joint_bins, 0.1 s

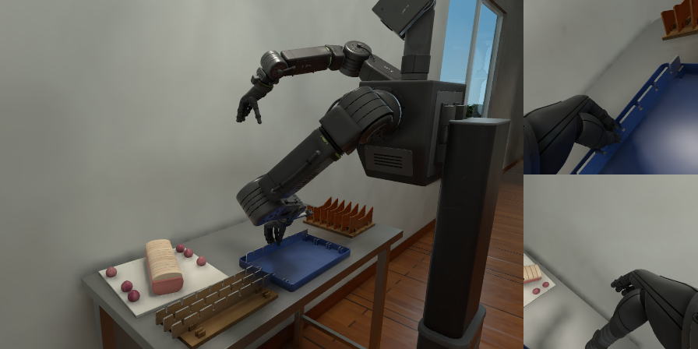R joints 123 4 -110 81 -90 69 -102, 565 69 484, 0 0 -100, 100 0 0, 81, tips 13 -10 103, 18 89 104, 3 90 105, -11 90 102, -24 88 86. L joints 42 26 -87 93 6 -56 76, 470 13 54, 4 -6 -100, -97 24 -5, 0, tips 12 -33 105, 18 -46 106, 3 -45 104, -11 -40 102, -24 -40 92. Torso joints 921. Base. Camera -287 907 572, 67 -71 -23, -73 -69 2

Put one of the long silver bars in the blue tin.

128 128 128 128 128 128 128 255 128 128 128 128 128 128 128 128 128 128 128 128 128 128 128 128 128 128 128 128 128 128 0 128 128 128 128 128 128 128 128 128 128 128 128 128 128 128 128 128 128 128
